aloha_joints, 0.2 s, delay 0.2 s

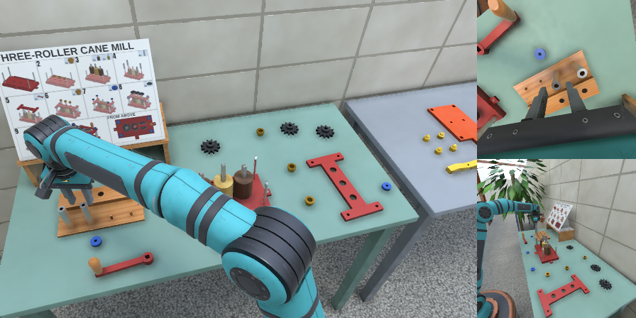R joints -17 19 81 0 80 57, 812 229 117, 0 0 -100, 64 77 0, 36. Camera 127 289 869, 51 -47 -72, -65 -76 4
[-0.297, 0.324, 1.410, -0.004, 1.401, 0.996, 0.33]

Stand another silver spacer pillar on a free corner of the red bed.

[-0.297, 0.328, 1.452, -0.004, 1.354, 0.996, 0.33]
